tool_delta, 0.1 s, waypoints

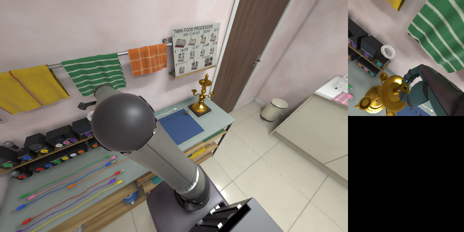R -351 496 473, 2 100 0, -55 1 83, 22, tips 15 28 124, 24 65 125, 6 65 125, -10 43 56, -22 42 51. Base. Camera 1655, 0 74 68, 100 0 0

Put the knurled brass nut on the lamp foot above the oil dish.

R500500514500500500486t501518494i499493499m500491497r500500500l501500500 B500500500
